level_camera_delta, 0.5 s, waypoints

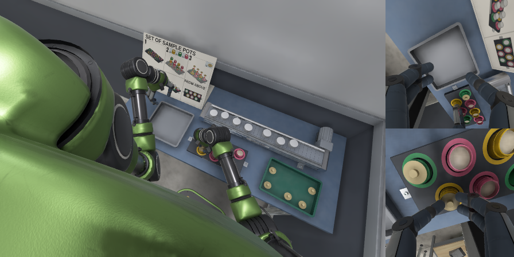R 50 873 307, 4 100 -3, 79 -5 -61, 17, tips 0 -16 144, 12 17 146, -12 19 145. L -145 725 502, 0 100 -1, 85 0 53, 53, tips 0 35 145, 12 -34 147, -12 -35 146. Base. Camera 928, 0 91 42, 100 0 0

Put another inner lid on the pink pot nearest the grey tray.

R518478489501500500533t500482502i500516501m500514502 L500500500500500500501t500500500i500499500m500499500 B500500500
